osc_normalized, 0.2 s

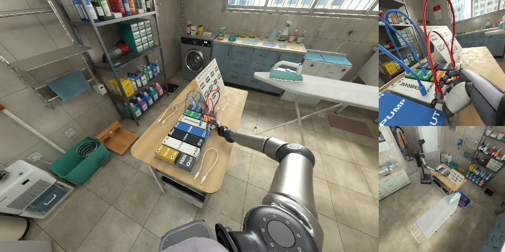R 620 -307 855, 57 65 -51, 74 -67 -2, 4, tips 15 25 91, 19 46 92, 5 37 57, -8 34 51. Base. Head -18 48. Camera 126 -27 1464, 64 -21 -74, -31 -95 0

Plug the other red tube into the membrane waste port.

[-0.003, 0.001, 0.002, 0.007, -0.016, 0.002, 1.00, 0.000, 0.000, 0.000, 0.000, 0.000, 0.000, 0.000, 0.000, -0.007, 0.000, 0.003, -0.009, 0.000, 0.000, 0.000, 0.000, 0.000]
